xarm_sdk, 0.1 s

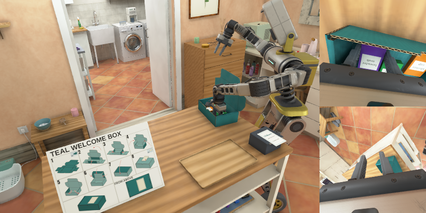R 393 -268 324, 44 7 -90, -90 0 -44, 32. L 445 152 18, 0 0 -100, 36 -93 0, 55. Base. Camera 681 1349 800, 9 -86 -49, -100 -7 -6
right.set_servo_cartesian([393.3, -267.5, 324.1, -153.9, 3.6, -88.1])
right.set_gripper_position(246)
left.set_servo_cartesian([444.6, 151.6, 17.7, -179.9, 0.0, 20.9])
left.set_gripper_position(425)
base.move(0.0, 0.0, 0.0)

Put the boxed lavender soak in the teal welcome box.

right.set_servo_cartesian([393.5, -267.4, 323.9, -154.0, 3.6, -88.0])
left.set_gripper_position(541)
